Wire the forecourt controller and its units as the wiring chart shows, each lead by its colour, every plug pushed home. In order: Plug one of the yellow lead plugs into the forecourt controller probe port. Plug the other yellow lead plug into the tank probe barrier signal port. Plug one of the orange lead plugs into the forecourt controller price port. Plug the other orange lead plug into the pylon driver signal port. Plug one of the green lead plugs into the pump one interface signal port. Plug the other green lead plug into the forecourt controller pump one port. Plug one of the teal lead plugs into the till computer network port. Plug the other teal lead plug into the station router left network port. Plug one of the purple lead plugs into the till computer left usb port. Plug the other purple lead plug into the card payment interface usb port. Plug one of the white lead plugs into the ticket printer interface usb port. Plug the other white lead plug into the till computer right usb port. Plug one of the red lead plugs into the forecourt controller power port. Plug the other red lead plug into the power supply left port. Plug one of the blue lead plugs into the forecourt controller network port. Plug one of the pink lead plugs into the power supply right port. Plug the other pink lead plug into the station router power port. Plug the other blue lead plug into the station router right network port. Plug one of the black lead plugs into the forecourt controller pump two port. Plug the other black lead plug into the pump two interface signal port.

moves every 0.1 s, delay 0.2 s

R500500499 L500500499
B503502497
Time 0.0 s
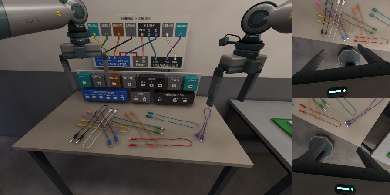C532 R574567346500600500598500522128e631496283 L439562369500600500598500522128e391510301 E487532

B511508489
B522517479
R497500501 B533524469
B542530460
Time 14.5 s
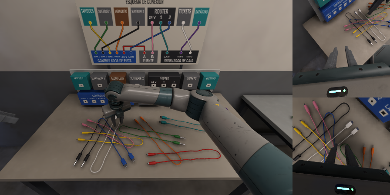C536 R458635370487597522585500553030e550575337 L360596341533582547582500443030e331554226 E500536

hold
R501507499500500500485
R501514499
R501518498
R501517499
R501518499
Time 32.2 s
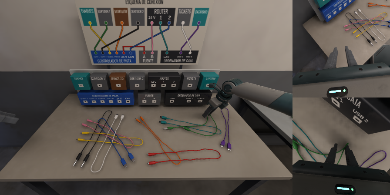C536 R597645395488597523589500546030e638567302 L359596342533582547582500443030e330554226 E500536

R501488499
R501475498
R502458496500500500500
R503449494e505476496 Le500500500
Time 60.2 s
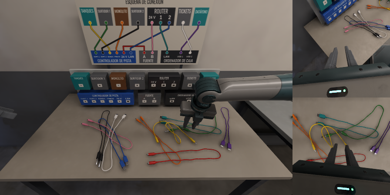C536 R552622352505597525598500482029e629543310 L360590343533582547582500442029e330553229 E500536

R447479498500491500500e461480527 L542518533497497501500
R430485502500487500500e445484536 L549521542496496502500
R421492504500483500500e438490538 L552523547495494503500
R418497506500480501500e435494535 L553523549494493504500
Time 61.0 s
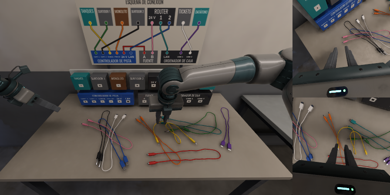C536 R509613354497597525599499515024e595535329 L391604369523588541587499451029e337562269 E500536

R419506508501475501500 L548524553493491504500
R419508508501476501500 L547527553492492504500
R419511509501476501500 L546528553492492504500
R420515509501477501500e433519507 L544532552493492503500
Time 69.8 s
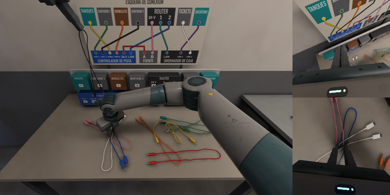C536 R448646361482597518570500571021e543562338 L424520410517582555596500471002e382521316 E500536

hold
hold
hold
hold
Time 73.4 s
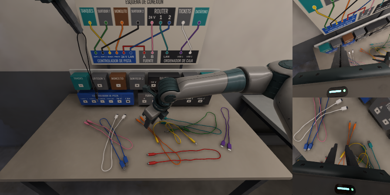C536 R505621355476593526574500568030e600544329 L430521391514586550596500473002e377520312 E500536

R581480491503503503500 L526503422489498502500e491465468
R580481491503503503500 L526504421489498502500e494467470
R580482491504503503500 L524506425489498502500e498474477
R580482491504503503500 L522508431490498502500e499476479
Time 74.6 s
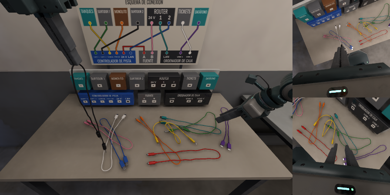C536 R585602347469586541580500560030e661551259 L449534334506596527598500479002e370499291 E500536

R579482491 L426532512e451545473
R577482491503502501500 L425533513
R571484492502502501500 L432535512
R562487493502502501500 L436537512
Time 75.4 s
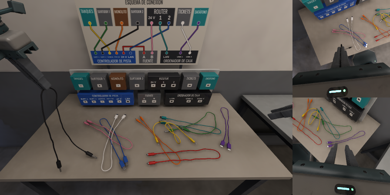C536 R633592342467582547582501557030e664559229 L408559340506597525598499479002e343528275 E500536

L443547510e482532469
L445549510
L447551509
L449553509
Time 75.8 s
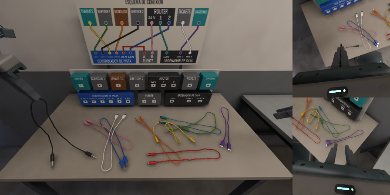C536 R635591341467582547582500557030e664559228 L391573344506597525598499479002e338537267 E500536

L451554509
L452556509
L454558508
L456559507
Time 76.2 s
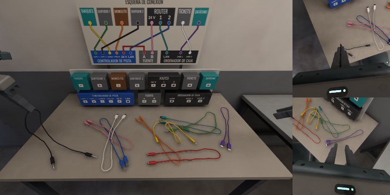C536 R635591341467582547582500557030e664559228 L375590348506597525598499479002e334547259 E500536

L460561507
L463563506
L467565506
L471566504
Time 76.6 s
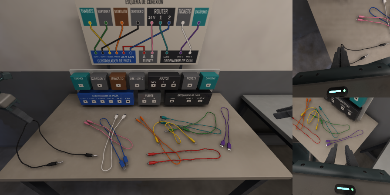C536 R635591341467582547582500557030e664559228 L359613351506597525598499479002e332554253 E500536

L478561503
L485553502
L492534501
L497517500
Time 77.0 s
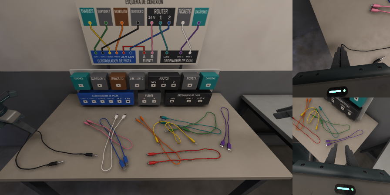C536 R635591341467582547582500557030e664559228 L350634352506597525598500479002e332558253 E500536

hold
hold
L500500499
hold
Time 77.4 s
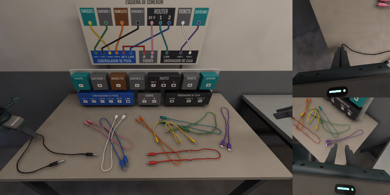C536 R635591341467582547582500557030e664559228 L349638353506597525598500479002e332559253 E500536

hold
hold
hold
R500498499 L499506500
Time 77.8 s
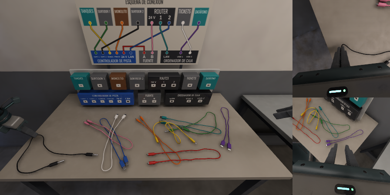C536 R635591341467582547582500557030e664559228 L349638353506597525598500479002e332559253 E500536

R499497500 L498513500
L498516500
L499514500500500500528e500499504
Re500502501 L500510499e501498504
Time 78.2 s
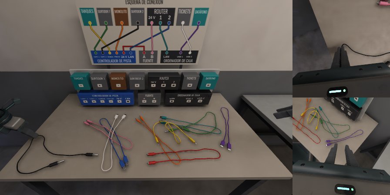C536 R635591342467582547582500557030e664559229 L349642353506597525598500479002e332559254 E500536

hold
L500492498
L500477497
L499460495
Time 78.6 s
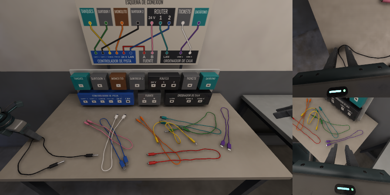C536 R635590342467582547582500557030e664559229 L349644353506597525598500479030e332559254 E500536

L499450493
L499449493
L499457494
L499473496
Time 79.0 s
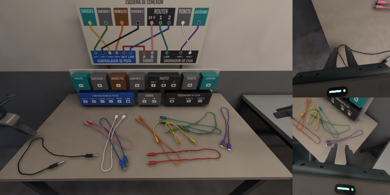C536 R635590342467582547582500557030e664559229 L349631351506597526598500479030e332558251 E500536

hold
L500496498
hold
hold
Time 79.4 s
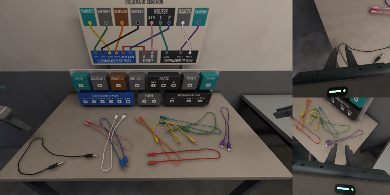C536 R635590342467582547582500557030e664559229 L348622350506597525598500479030e331556250 E500536

hold
R488502501500500500492 L505491496
R473504503500499500500 L514482493
R453506507500496500500 L534478491500501500500
R438508509500492500500 L553480491500502500500
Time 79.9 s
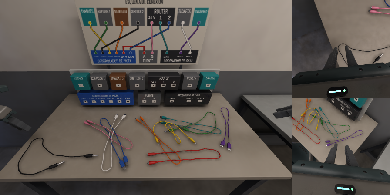C536 R633591342467582547582500557022e664559230 L349621350506597525598500479030e331556249 E500536

R426509512500489500500 L569486493500504500500
R420511513500486500500 L577492494499504500500e505491524
R417511513500484500500 L581497495499505500500e506490531
R416511512500482500500e491484555 L583499495500505499500e510489538
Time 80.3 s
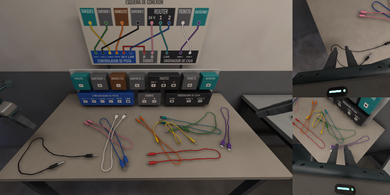C536 R613594346464582544577500564022e664556240 L367614347506597525597500477030e332555253 E500536

R416511512500480500500e487483560 L584501496500506499500e512489544
R417510512500479500500e483483564 L584502496500506499500e516487549
R417511512500479500500e478485568 L584504497500507499500e521487555
R418512512500478500500e472487570 L583504496500507499500e526486559
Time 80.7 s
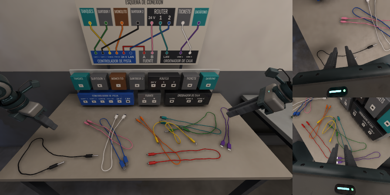C536 R588597350457583536564500577022e662552254 L391614346506597525596501472030e334552262 E500536

R419512512500478500500e466489572 L583505497500507499500
R419511512500477500500e461492572 L583506497500507499500
R419511512500477500500e455496572 L583507497500507499500
R419511512500476500500e450498570 L583508497500507499500
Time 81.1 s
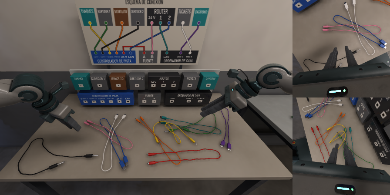C536 R561601355450583524543500590022e653547278 L419615345508597524594501465030e342547282 E500536

R420512512500476500500e444500568 L583510497500506499500
R420512512501477500500 L582513497500506499500
R420512512501477500500 L581517497500506499500
R420512512501478500500 L578522497500505499500
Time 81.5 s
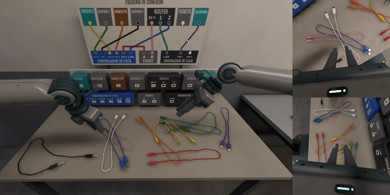C536 R534605359446584509517501599022e637546302 L446618344510597523591501458030e359544304 E500536

R420513512501478499500e425511552 L565528497500504499500
R420514512501479499500e420511547 L550533497500503499500
R420515512501479500500e417514541 L530532498
R420516512501480500500e413515535 L515527498
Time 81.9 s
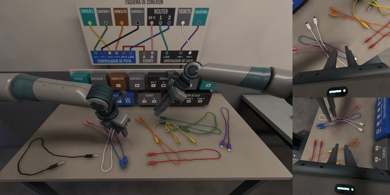C536 R503610364446584492487500599022e607550326 L474626343512597522588500452030e384549325 E500536

R421517512501481500500e409518529 L505517499
R421519512501482500500e405518522
R422523512501484500500 L500503499500501500500
R425527512501485500500 L500501499
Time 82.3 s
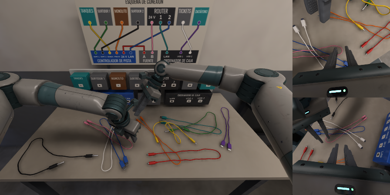C536 R477615369450584480463501593022e577555337 L480634343512597522587500452030e389553328 E500536

R436532510501488499500
R450534508502490500500
R469532505502494500500
R485527503502496500500
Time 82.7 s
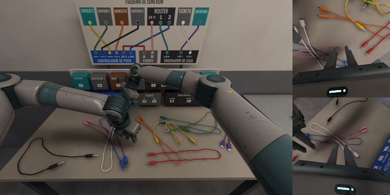C536 R453624373455584471448501585022e546564338 L480635343512597522587500451030e389554328 E500536

R496518502
Re494502499
hold
R501500500
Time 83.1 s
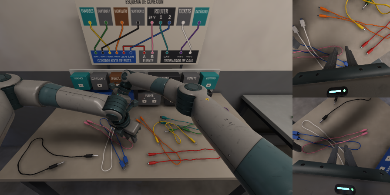C536 R447633374456585470443500582022e538568337 L480635343513597522587500451030e389554328 E500536

hold
hold
hold
hold
hold
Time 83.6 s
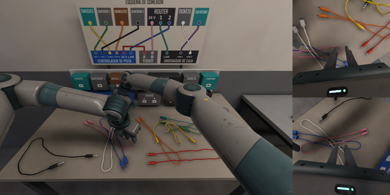C536 R447633374456585470443500582022e538568337 L480635343513597522587500451030e389554328 E500536

R501499499
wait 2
R501507498500499500500 L501507498501505500485
R501514498500498500500 L501514497501509500500
R501518497 L501518496500511500500
R500518498500498500500 L500518497500510500500
R500520498 L501520497500507500500
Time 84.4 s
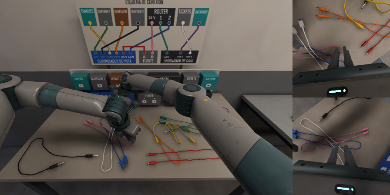C536 R447635374457585470443500582022e538569337 L480637342514597522585500447015e388555328 E500536

R500523498 L501524498
R500522498 L500523499
R501517499 L500518499e500511500
R501511499 L501509499e500505500
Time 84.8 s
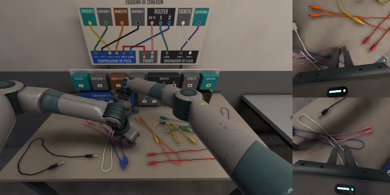C536 R447643374457585469441500581022e535575335 L480645342515597520580500439015e388561327 E500536

R501506499 Le502500501
hold
hold
hold
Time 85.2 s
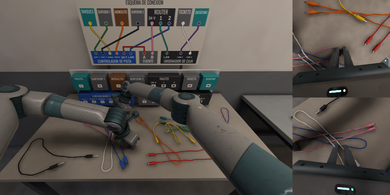C536 R447647374457585469441500581022e535576335 L480649342516597520579500439015e388563327 E500536

R501502499500500500503 L500501499500500500485
R501502499500500500503
hold
R500502499500500500497
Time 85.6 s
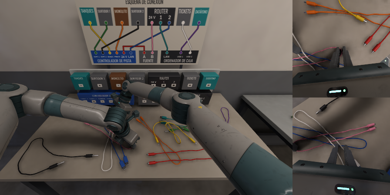C536 R447646374457585469441500581025e535576335 L481648342516597520579500439002e388562328 E500536

hold
hold
R501503499 L500492500
R501504499 L500481500
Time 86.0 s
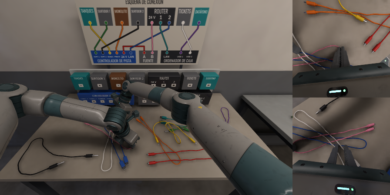C536 R447646374457585469441500581022e535576335 L480648342516597520579500439002e388562328 E500536

L500464500
R501504499500500499503 L500452499
L501443499e495459496
Re497499499 L501439499
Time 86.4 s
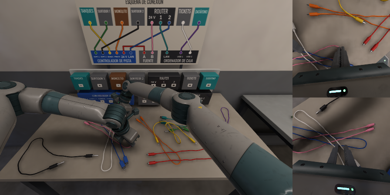C536 R447646374457584469441500581022e535576335 L480641342516597521579500439002e387556327 E500536

R500504499500500500497 L501436500
L501435500
L500436500
L500436499
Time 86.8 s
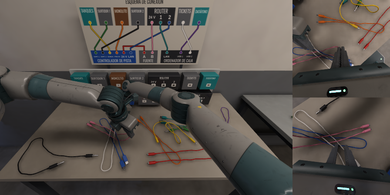C536 R447646374457585469441500581022e534576335 L480623342516597521579500439002e386544326 E500536

L500436500
L501435500e500463489
R501504498501500499503 L501435500e501463488
L501436500e502462487
